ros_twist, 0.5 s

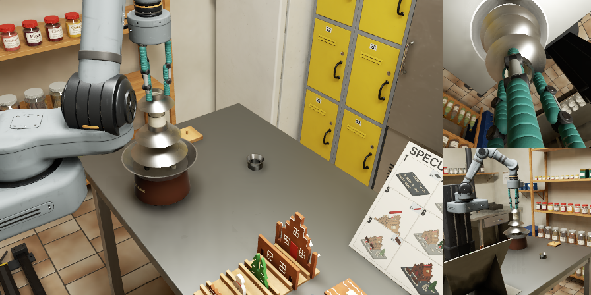R 437 198 1205, -1 -1 -100, 7 -100 1, 44. Base. Camera -31 -774 1748, 47 68 -56, 82 -57 1

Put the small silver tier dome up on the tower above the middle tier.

twist: {linear: {x: -0.001, y: -0.001, z: -0.037}, angular: {x: 0.00, y: 0.00, z: 0.00}}
gripper: {position: 0.034}
cmd_vel: {linear: {x: 0.000, y: 0.000}, angular: {z: 0.000}}
